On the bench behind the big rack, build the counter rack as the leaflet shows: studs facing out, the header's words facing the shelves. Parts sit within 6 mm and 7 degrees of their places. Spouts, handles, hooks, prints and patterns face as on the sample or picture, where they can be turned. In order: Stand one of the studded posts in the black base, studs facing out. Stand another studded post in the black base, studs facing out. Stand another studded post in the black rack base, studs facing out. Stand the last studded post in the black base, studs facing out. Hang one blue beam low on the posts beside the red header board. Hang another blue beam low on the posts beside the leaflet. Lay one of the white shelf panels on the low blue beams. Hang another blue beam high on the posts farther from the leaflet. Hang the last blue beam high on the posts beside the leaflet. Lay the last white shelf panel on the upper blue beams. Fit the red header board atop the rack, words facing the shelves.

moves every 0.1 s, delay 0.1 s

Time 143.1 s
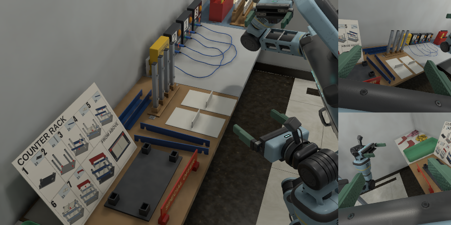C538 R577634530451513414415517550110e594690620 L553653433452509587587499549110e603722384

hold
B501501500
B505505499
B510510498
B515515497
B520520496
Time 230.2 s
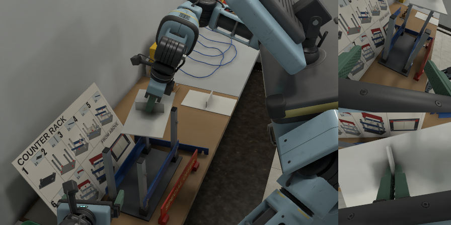C538 R483678475471595508522499598004e526625545 L454683400506541591600501493110e521692348

R488504479500512500500
R492504486500508501500
R496505493499504501500
R498503498
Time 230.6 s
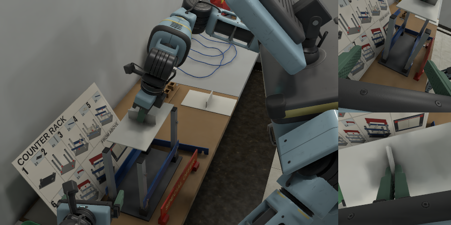C538 R478680466472595512537499593004e521625532 L454683400506541591600501493110e521692348

R499501500500500500500
hold
hold
R501501500500501499500
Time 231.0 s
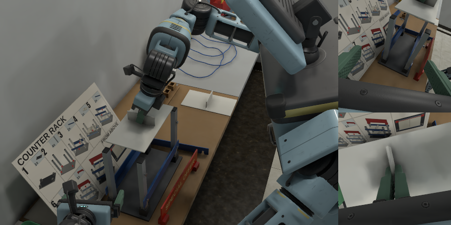C538 R478680466472595512538499593004e520625531 L454683400506541591600501493110e521692349

R501503500499501498500
R500506500
R500508500500500500500
R500511500
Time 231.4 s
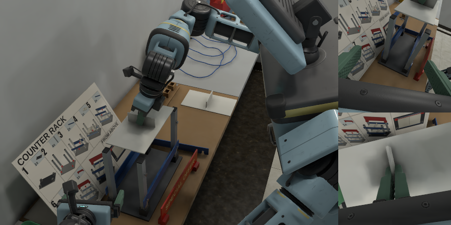C538 R478682466474596512539499592004e520626531 L454683400506541591600501493110e521692348

R501513500
R501519500
R500525500500500501500
R500532500
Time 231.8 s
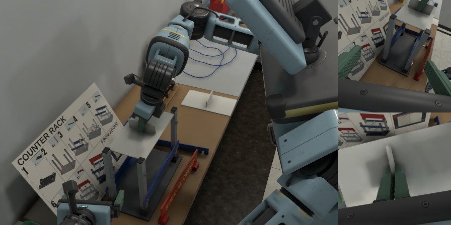C538 R478690466473596512539499592004e519630531 L454683400506541591600501493110e521692348

R500536500
R500537499
R500537500
R500535500e498516497
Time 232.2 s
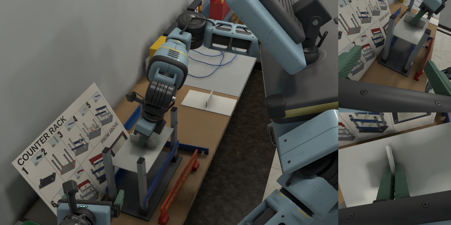C538 R478706466473596512539499592004e518638531 L454683400506541591600501493110e521692348

R501532500
R501524500
R500515500
R500507500
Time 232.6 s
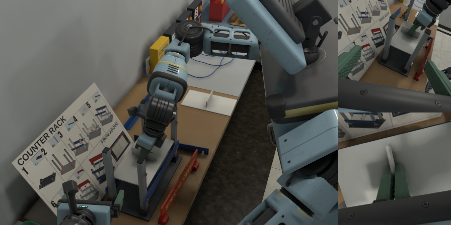C538 R479718466473596512539499592004e517645530 L454683400506541591600501493110e521692348

hold
R500499500
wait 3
R500501500500499500500
R500504501500498501500
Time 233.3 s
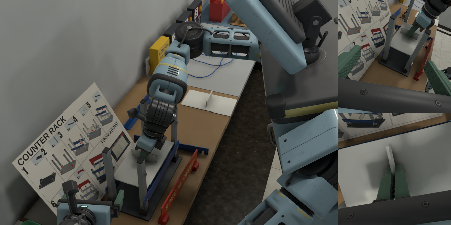C538 R479719466473596512539500592004e517646530 L454683400506541591600501493110e521692348

R500507501500499500500
R500509501
R500511501500501500500
R500513501
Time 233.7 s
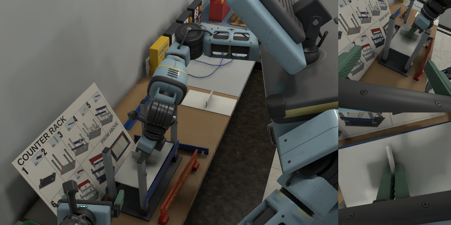C538 R478722466473596511537500593004e517648530 L454683400506541591600501493110e521692348

R501515500
R500513500
R500510499
R500506500
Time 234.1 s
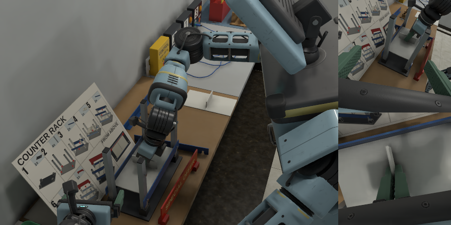C538 R478728467473595512538500592004e517651529 L454683400506541591600501493110e521692349

hold
R501501500
hold
hold
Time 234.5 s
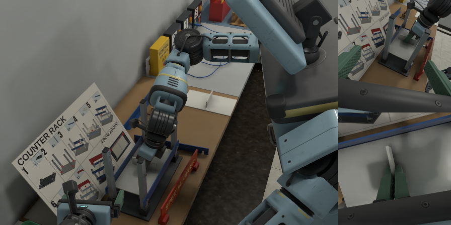C538 R478730467472595512538500592004e517652529 L454683400506541591600501493110e521692348

hold
R500501500500500499530
hold
hold
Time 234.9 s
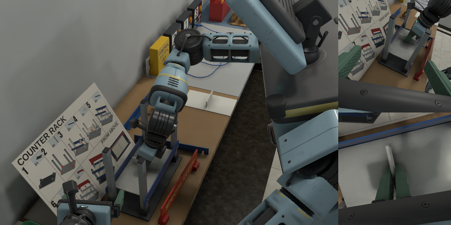C538 R479730467473595512538500592013e517652529 L454683400506541591600501493110e521692348

hold
hold
hold
R500496500500500501500
R501490500
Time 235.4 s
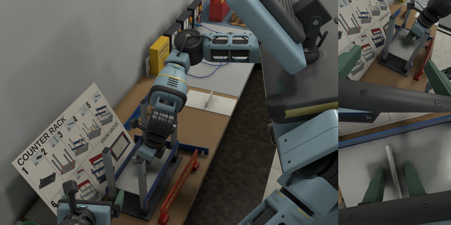C538 R479730466473596512538499592034e517652529 L454683400506541591600501493110e521692348

R503482499
R507477498
R514475497e500482504
R522475497500499500500e501481506
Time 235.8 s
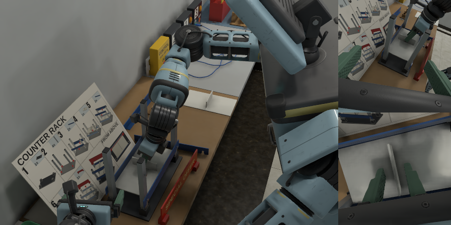C538 R480723466472595512538500593034e517649530 L454683400506541591600501493110e521692349

R532480498499499501500e503486509
R541486499498499501496e504490510
R546493503498498500500
R546498509498497500500
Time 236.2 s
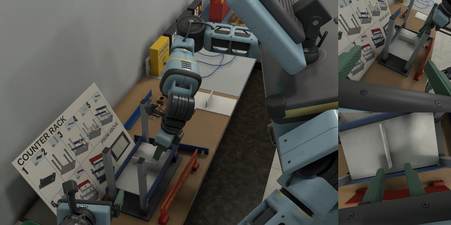C538 R494714465471595510537502593030e518642533 L454683400506541591600501493110e521692348

R544501518498497500500
R538503526497498500500
R529505534497498501500e517501539
R519507541498497501497e524500545
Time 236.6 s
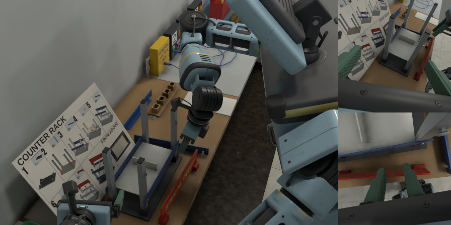C538 R513714472469595505533506594030e522643544 L454683400506540591600501493110e521692348

R510511543498497500497e530504548
R503517541498498500500e533509546
R498526538498499500500e532514538
R494531533499499500500e528514530
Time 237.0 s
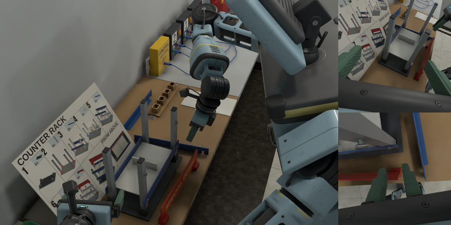C538 R518719490468595500529510595027e535645564 L454683400506541591600501493110e521693348

R493533527499499500500
R494529521
R496522515500499500500
R497513509
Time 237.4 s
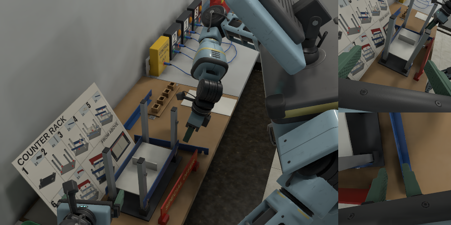C538 R516732502468595498528512595027e545651574 L454683400506541591600501493110e521692348

R498506504
R500502501
hold
hold
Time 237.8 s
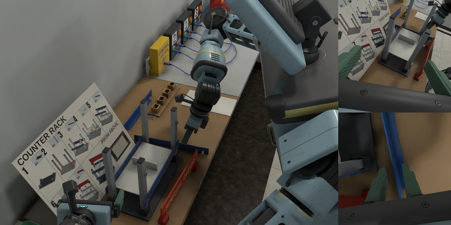C538 R515736505468595497527512595027e547653575 L454683400506541591600501493110e521692348

R499503499
R498507499
R497513499e496505496
R496516499e495507495
R497514499e496507496
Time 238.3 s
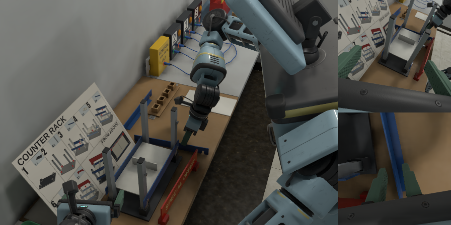C538 R514739504468595497527512595027e546655574 L454683400506541591600501493110e521692348

R498509499
R499504499
R500501500
hold
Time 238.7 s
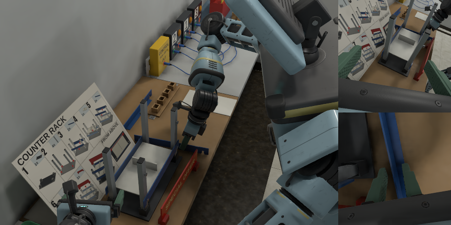C538 R514743504468595497527512595027e545657573 L454683400506541591600501493110e521692348

R500500500500500500473
hold
hold
hold
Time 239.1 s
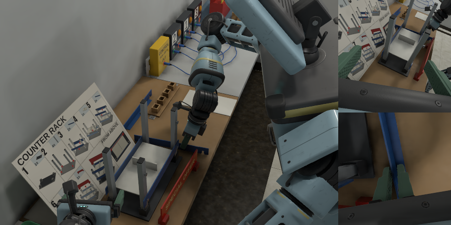C538 R514743504468595497527512595005e545657573 L454683400506541591600501493110e521692348

hold
hold
R500498500
R500494500
R500485500
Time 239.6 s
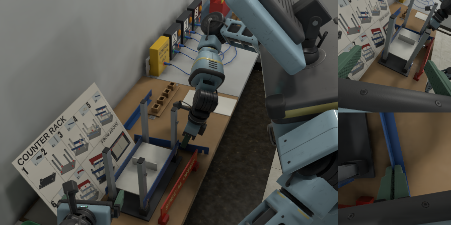C538 R514743504468595498527512596003e545657573 L454683400506541591600501493110e521692348

R501476499
R502466498500499501500e503479505
R503459498e504474505
R502453498500498500500e506471504
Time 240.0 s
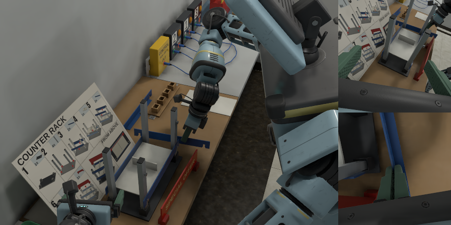C538 R514733504468595497527512596003e546651575 L454683400506541591600501493110e521693348

R501450498e508470505
R500447498500498500500e509469504
R500447498501497500500e509470503
R500448498501497500500e509470500
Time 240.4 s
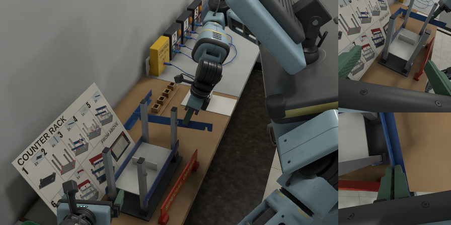C538 R515711503468595496524512596003e550638577 L454683400506541591600501493110e521692348

R499448498500498500500e510473500
R501452496500497500500e509475499
R502456494500495501500e507478498
R503464491501492501500e503483496
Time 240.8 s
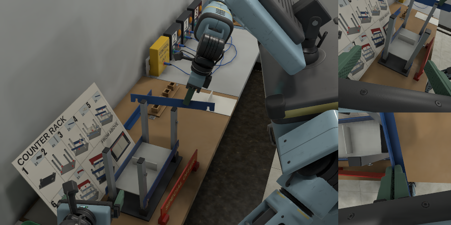C538 R515689502469595495520511597003e554626577 L454683400506541591600501493110e521693348

R505475488501489500500e500487495 Le501499500
R506485485501486500500e497490494
R506493484501484500500e494496493
R504494483501483500500e493496494
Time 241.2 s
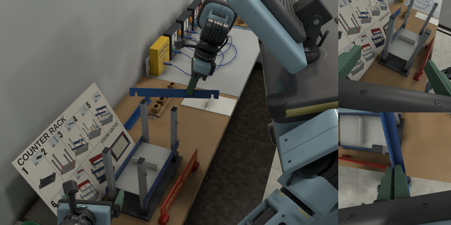C538 R517677497470595492504510599003e554620575 L454683400506541591600501493110e521692349

R504496483501482500500e492497492
R502496483501482501500
R502501484501483500500
R499498484501483501500
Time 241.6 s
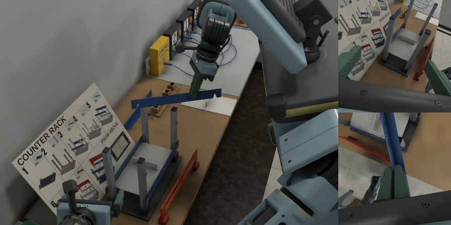C538 R519675489473595485477508597003e551618572 L454683400506541591600501493110e521692348

R498499484501483501500
R497500485501483501500
R496501486501483501500
R494501486501483501500
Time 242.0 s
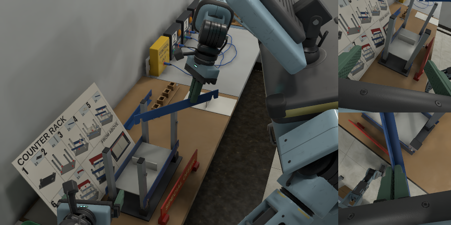C538 R518675482476595480452506587003e546619568 L454683400506541591600501493110e521692348

R493501486501483501500e490501491
R491502487501483502500e491501492
R490502488501483502500
R489502489500483501500
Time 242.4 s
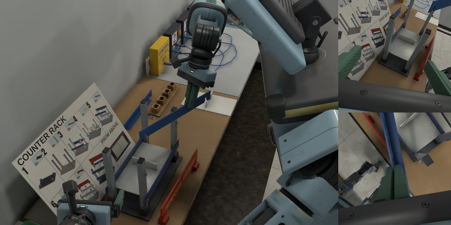C538 R515676476481595476431504572003e541620564 L454683400506541591600501493110e521693348

R488504490500484501500
R488512490501485502500
R488519491501486502500
R489524492500488501500
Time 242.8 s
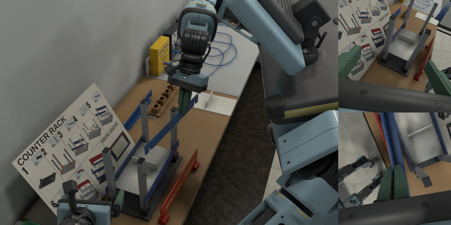C538 R510679472486595473415502552003e536624561 L454683400506541591600501493110e521693348

R491526494500491501500
R494522496500495501500
R497515498500497500500e497506497
R498507499e499501499
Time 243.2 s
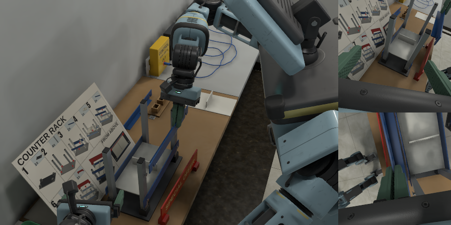C538 R506689469489595472408501540003e532631558 L454683400506541591600501493110e521693348

hold
hold
R500498500
hold
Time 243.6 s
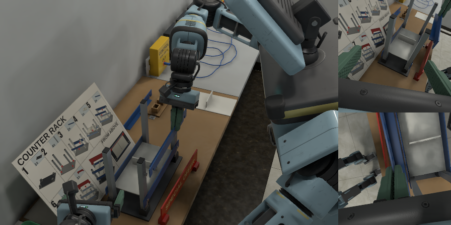C538 R505691469489595472408501538003e532631558 L454683400506541591600501493110e521693348

hold
R498499501500500501500
R495499501501500501500
R492500503
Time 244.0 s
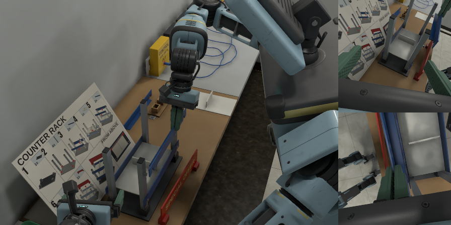C538 R505691469489595472408500538003e532631558 L454683400506541591600501493110e521693348

R490501504499500500500
R489502505
R490503504
R494506502500500500500
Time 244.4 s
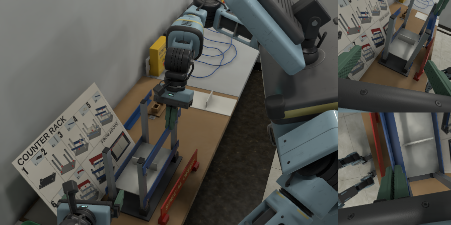C538 R500692471489595472408500538003e532632558 L454683400506541591600501493110e521693348

R497508501
R499509500
R500510500
R501510500
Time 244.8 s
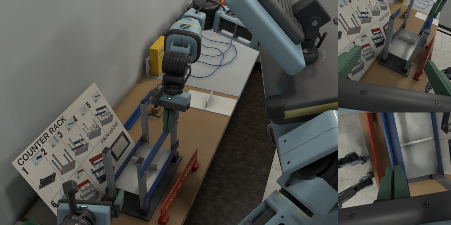C538 R499696471489595472408500538003e531634558 L454683400506541591600501493110e521693348

R501509500
R500506500
R500504499
hold
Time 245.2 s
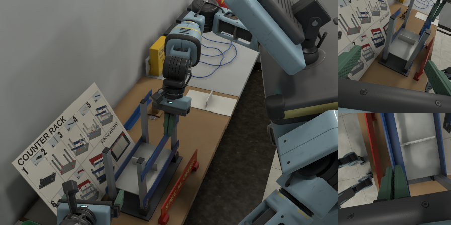C538 R499699471489595472408501538003e531636558 L454683400506541591600501493110e521693348

hold
hold
R500500500500500500522
hold
hold
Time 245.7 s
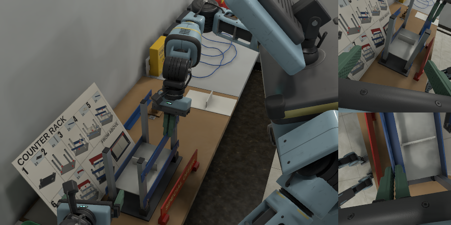C538 R499699471489595472408501538012e531637558 L454683400506541591600501493110e521693348

hold
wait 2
R501496501
R501491502
R500483506
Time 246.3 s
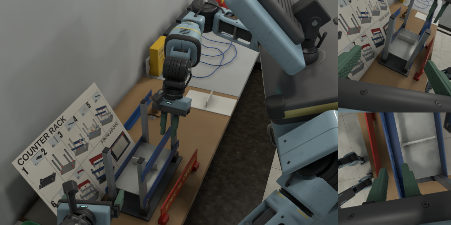C538 R499699471489595472408501538025e531636558 L454683400506541591600501493110e521693348

R498477510499500500500e510487510
R495473517497500501500
R491471526496500502500
R488477534495500502500
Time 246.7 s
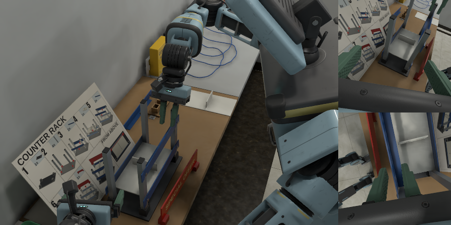C538 R498689475488594470408500538025e535632562 L454683400506540591600501493110e521692348

R485483540494500502500
R484490544493500503500
R483495545492500503500
R484503544493500503500
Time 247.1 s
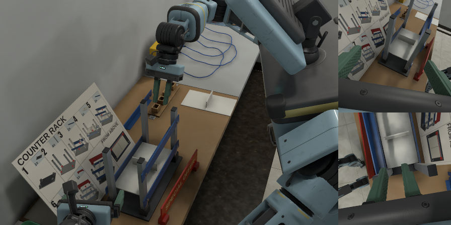C538 R492681492484591461408500538025e547635575 L454683400506541591600501493110e521692348

R484511543493500503500e524514517
R485519540493500503500e520514513
R486525537494500503500
R487531535495500502500
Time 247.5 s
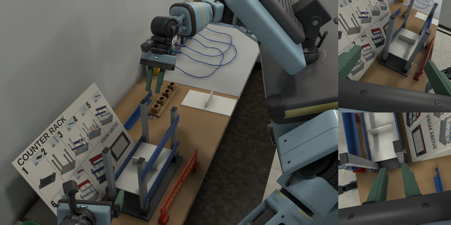C538 R486686511481585451408501538025e558641583 L454683400506541591600501493110e521692348

R487533534495500502500
R487535534495500502500
R487535534495500503500
R488535534496500502500
